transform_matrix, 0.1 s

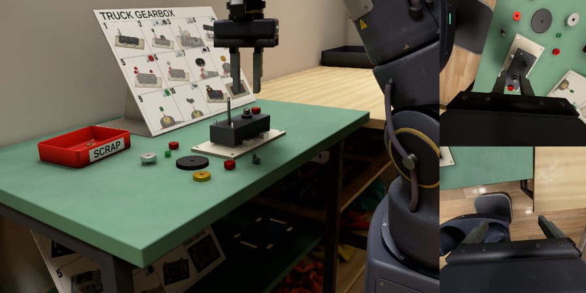R 266 -276 217, 0 0 -100, 0 -100 0, 110. L 444 41 120, 0 0 -100, 93 36 0, 28. Camera -22 703 263, 60 -74 -31, -78 -62 -3
right matrix: 1.000 0.000 -0.003 0.266 0.000 -1.000 0.001 -0.276 -0.003 -0.001 -1.000 0.217; gripper: 0.110
left matrix: -0.362 0.932 0.001 0.444 0.932 0.362 0.002 0.041 0.002 0.002 -1.000 0.120; gripper: 0.028

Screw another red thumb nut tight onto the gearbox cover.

right matrix: 1.000 0.000 -0.001 0.266 0.000 -1.000 0.000 -0.276 -0.001 0.000 -1.000 0.217
left matrix: -0.751 0.660 -0.001 0.436 0.660 0.751 0.003 0.063 0.003 0.002 -1.000 0.119
